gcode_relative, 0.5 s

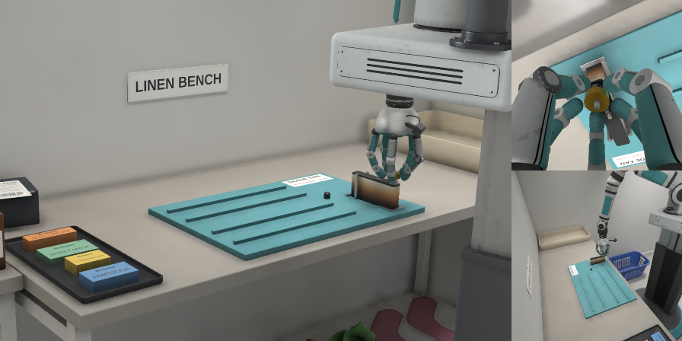R 346 -360 98, 0 0 -100, 100 1 0, 33, tips 0 -25 146, 23 -7 146, 15 20 146, -14 20 147, -23 -7 147. Camera -512 1264 596, 59 -77 -27, -79 -61 3

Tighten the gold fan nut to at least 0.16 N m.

G91 G1 X0.0 Y0.0 Z0.0 A0.0 B0.0 C0.0 S21.4
M100 (thumb) 0.0 6.5 0.1
M100 (index) -6.4 1.7 0.2
M100 (middle) -3.9 -5.3 0.1
M100 (ring) 3.9 -4.5 0.1
M100 (little) 8.1 2.7 0.3
